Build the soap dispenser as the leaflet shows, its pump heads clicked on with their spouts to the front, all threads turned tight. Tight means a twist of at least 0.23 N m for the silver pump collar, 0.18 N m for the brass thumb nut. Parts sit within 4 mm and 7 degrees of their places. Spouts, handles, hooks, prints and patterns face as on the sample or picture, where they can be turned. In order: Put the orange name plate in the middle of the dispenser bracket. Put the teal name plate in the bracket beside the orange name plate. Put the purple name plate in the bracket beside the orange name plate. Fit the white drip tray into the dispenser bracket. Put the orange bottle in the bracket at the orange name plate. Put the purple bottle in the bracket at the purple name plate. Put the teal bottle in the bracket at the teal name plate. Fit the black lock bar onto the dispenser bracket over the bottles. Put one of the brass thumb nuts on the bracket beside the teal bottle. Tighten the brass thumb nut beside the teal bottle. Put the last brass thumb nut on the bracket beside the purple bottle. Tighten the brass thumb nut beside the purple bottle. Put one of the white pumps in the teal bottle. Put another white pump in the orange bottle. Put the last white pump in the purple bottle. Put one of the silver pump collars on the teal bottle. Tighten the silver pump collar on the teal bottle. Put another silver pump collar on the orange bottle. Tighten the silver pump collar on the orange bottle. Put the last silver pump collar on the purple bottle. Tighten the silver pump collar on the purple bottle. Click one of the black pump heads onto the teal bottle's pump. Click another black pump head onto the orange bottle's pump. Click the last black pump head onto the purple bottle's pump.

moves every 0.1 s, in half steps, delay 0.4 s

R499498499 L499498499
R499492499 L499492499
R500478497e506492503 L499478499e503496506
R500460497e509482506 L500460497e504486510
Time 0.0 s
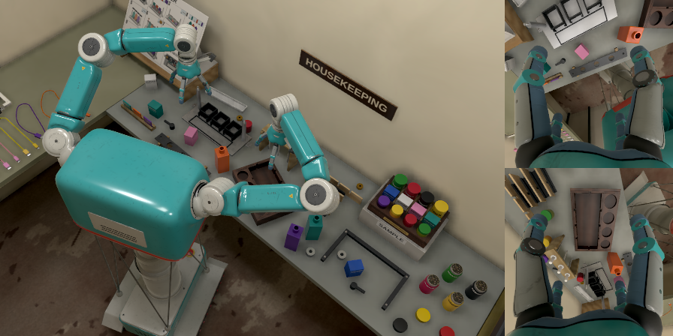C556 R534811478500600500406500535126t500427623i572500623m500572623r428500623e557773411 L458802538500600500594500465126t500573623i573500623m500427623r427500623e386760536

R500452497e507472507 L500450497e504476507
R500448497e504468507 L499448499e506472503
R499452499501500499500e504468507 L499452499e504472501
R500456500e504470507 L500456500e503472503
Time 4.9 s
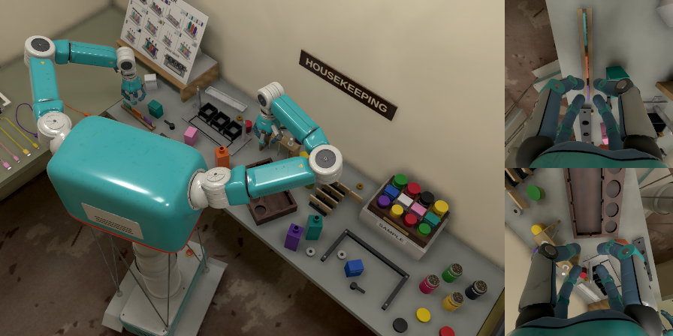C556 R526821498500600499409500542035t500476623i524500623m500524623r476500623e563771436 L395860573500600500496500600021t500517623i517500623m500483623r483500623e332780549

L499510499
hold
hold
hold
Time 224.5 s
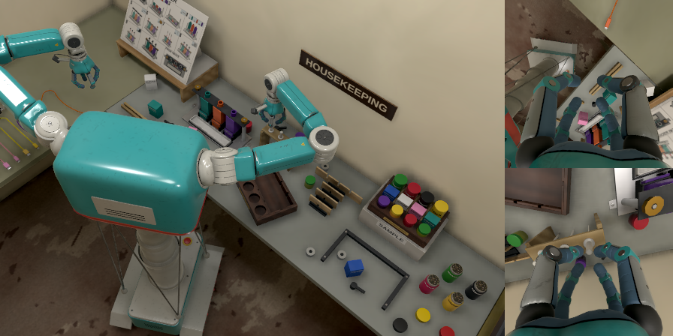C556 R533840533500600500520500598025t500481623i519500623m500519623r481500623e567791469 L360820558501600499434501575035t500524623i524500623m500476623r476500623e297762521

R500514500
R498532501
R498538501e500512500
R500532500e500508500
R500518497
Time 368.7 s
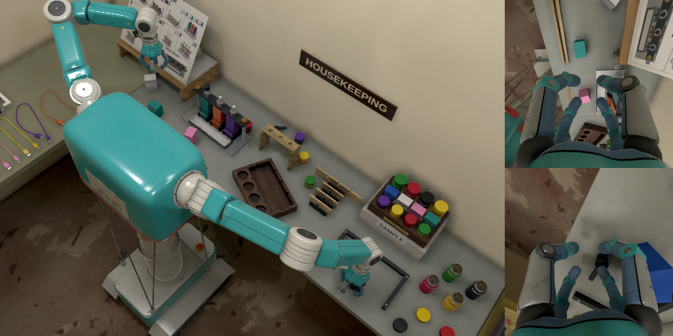C556 R597879383494598483583514554040t500473623i527500623m500526623r474500623e543784377 L419820581501600500498500600035t500524623i524500623m500476623r476500623e346764581

hold
Rm500501501
hold
R494502499m500502501
R487502499
R482500497
R477500497m500503501
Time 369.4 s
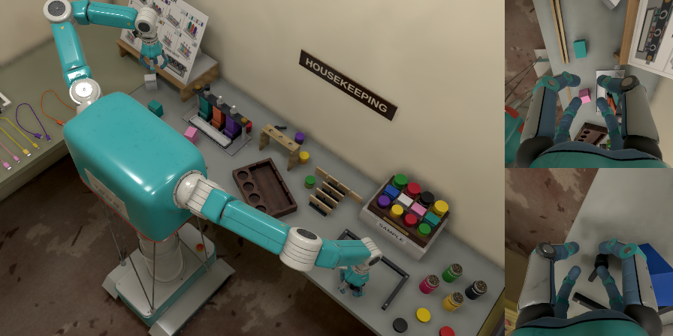C556 R597879384494598483583514555039t500473623i527500623m500526623r474500623e543784377 L419820581501600500498500600035t500524623i524500623m500476623r476500623e346764581

R476502496
R475502498
R477502497
R479502498m500502501
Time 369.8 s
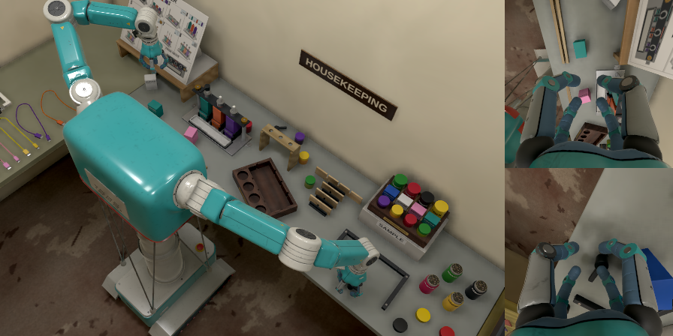C556 R594879383495598483583514555040t500473623i527500623m500526623r474500623e541782376 L419820581501600500498500600035t500524623i524500623m500476623r476500623e346764581

R484502497
hold
hold
hold
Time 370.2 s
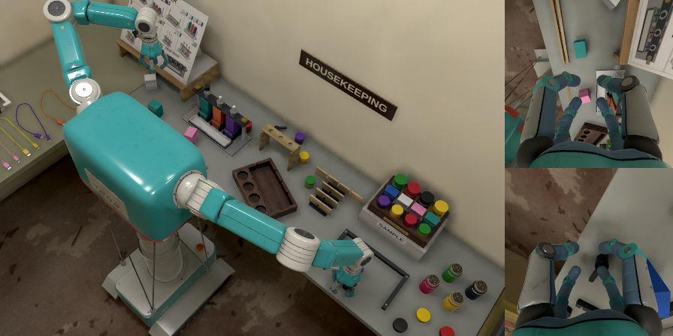C556 R590879383495598483583514555040t500473623i527500623m500527623r474500623e540779374 L419820581501600500498500600035t500524623i524500623m500476623r476500623e346764581

hold
hold
hold
Rm500503502
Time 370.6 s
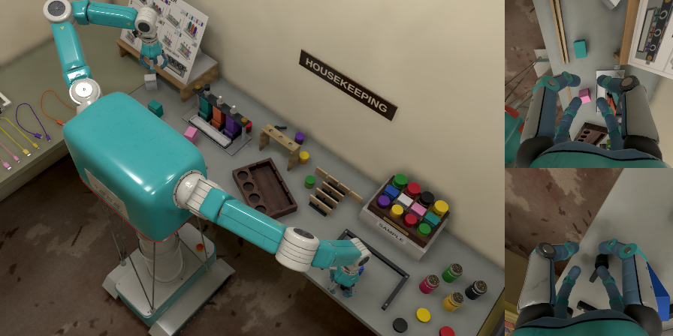C556 R589879383495598483583514555040t500473623i527500623m500526623r474500623e540778374 L419820581501600500498500600035t500524623i524500623m500476623r476500623e346764581

R498498499
R498486499
R498470499m500503501
R502450501m500500499
R504438502500506500500m500498499
R507448503500528496500m500498499
R509466504500554489500t500501500i499500500m500497499
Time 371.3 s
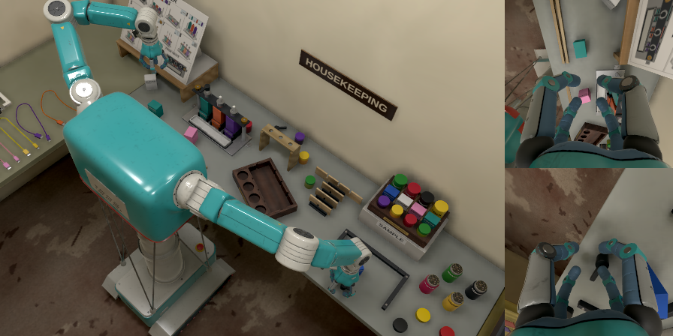C556 R589875383494598483583514555042t500473623i527500623m500529624r474500623e539776374 L420820581500600500498500600035t500524623i524500623m500476623r476500623e346764581

R507484503501572487500t500506498i492500497m500491497r507500498
R506494502504584486500t500501500i499500500m500498500r500500501
R504498502504588486500t500506498i491500497m500490497r509500497
R502498501503588488500t500499501i501500501m500501501r499500501
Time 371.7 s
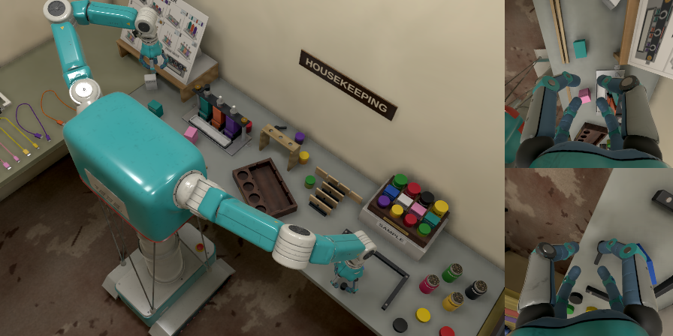C556 R590866384495599484593510535040t500473623i527500623m500527623r474500623e536771373 L419820581501600500498500600035t500524623i524500623m500476623r476500623e346764581

R502498501505590489500i502500501m500502501
R502500501504590491500r496500502
R502502501503590493500m500503501
R502502501505590493500
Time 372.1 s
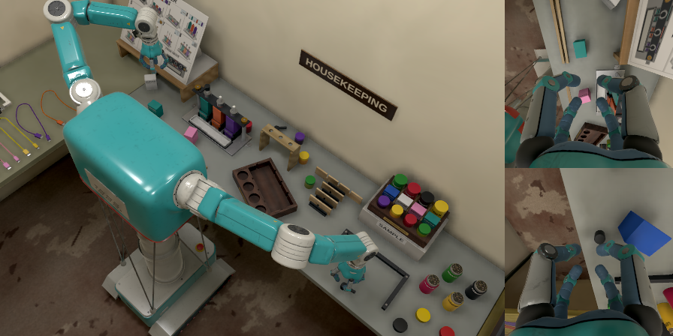C556 R591865385497600491593499464030t500477622i521500622m500520622r479500622e536770373 L419820581501600500498500600035t500524623i524500623m500476623r476500623e346764581

R503500499505588493500
R504508502504578495500
R508534506503548497500
R510556507503518499500
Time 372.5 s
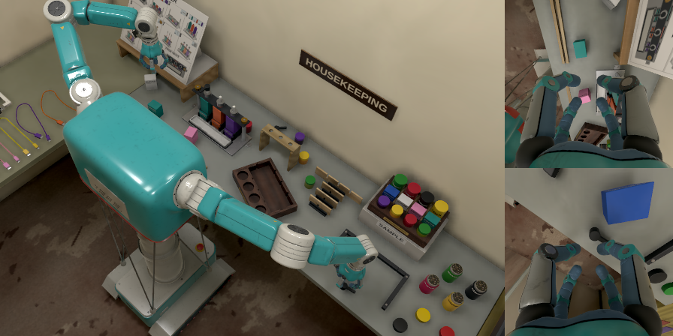C556 R592866385499600495556497417035t500476623i524500623m500524623r476500623e535770372 L419820581501600500498500600035t500524623i524500623m500476623r476500623e346764581

R507554503
R502536501500500500500
R498514499 L498498499
hold
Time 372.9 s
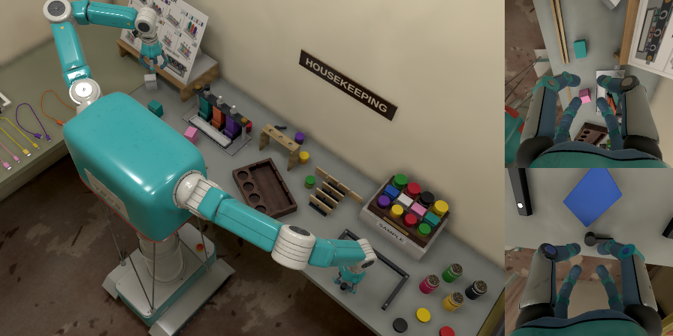C556 R594875386500600499520499402035t500476623i524500623m500524623r476500623e538775373 L420820581501600500498500600035t500524623i524500623m500476623r476500623e346764581

R500498500
R500498500
R500500500
R500508500501500498500
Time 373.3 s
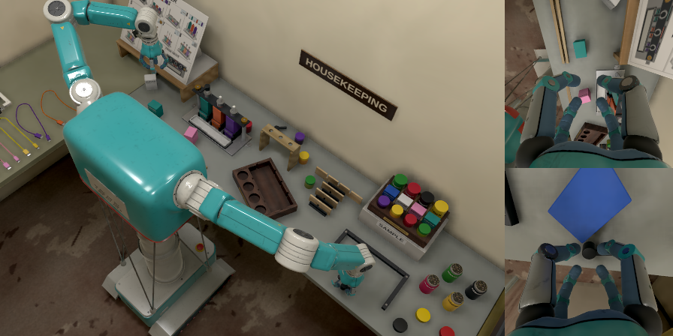C556 R594878386500600499520499402035t500476623i524500623m500524623r476500623e539778374 L419820581501600500498500600035t500524623i524500623m500476623r476500623e346764581

R500518500
R500522500
R500520500
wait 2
Rt500501500m500499500r501500500
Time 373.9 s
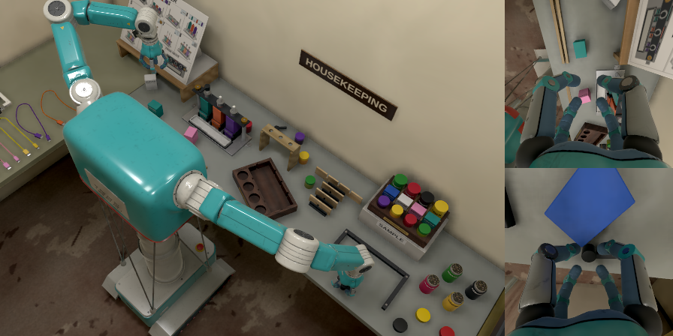C556 R594882386501600499521499402035t500476623i524500623m500524623r476500623e540781374 L420820581501600500498500600035t500524623i524500623m500476623r476500623e346764581

R500498500t500505500i496500500m500495500r505500500
R500500500
Rt500505500i495500500m500495500r506500500
Rt500505500i495500500m500494500r506500500
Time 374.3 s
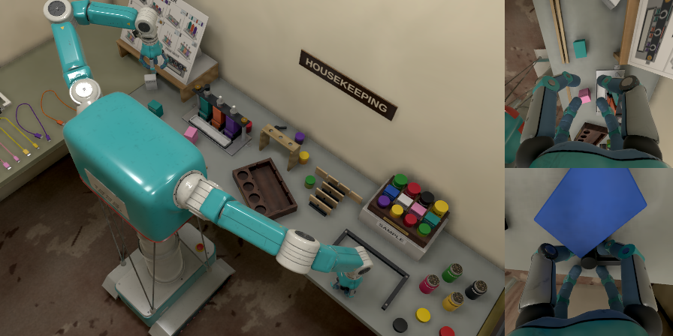C556 R594883386501600499521499402035t500476623i524500623m500524623r476500623e540782374 L419820581501600500498500600035t500524623i524500623m500476623r476500623e346764581

Rt500505500i495500500m500495500r506500500
Rt500505500i495500500m500494500r506500500
Rt500501500i495500500m500499500r506500500
Rt500501500i499500500m500498499r503500499
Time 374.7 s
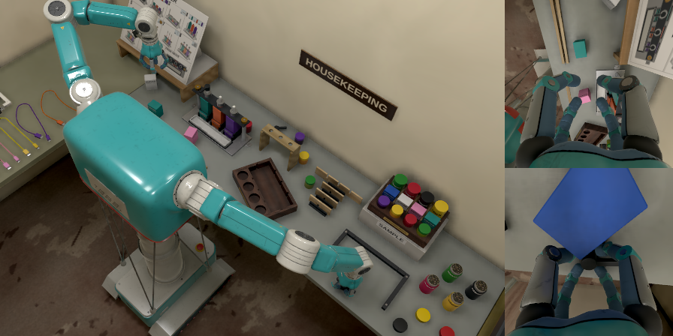C556 R594883387501600499521499402023t500482623i520500623m500519623r482500624e540782374 L419820581501600500498500600035t500524623i524500623m500476623r476500623e346764581

Rt500514492i481500489m500479488r521500487
Rt500525483i467500475m500465473r535500472
Rt500531476i460500463m500459462r541500461
Ri461500465m500460463r540500462
Rt500524483i467500474m500466473r534500472
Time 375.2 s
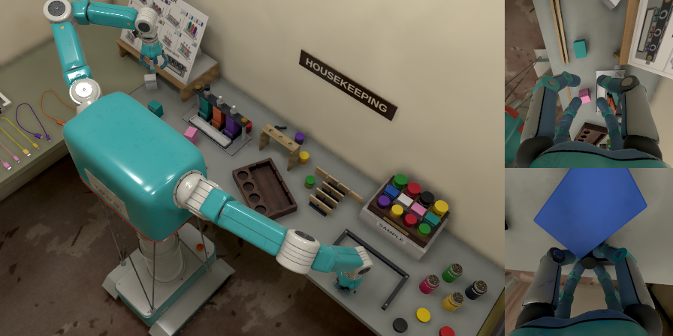C556 R594883387501600499520499402019t500484624i517500624m500517624r485500624e540782374 L419820581501600500498500600035t500524623i524500623m500476623r476500623e346764581

Rt500521486i471500479m500469478r531500477
hold
hold
R498484499
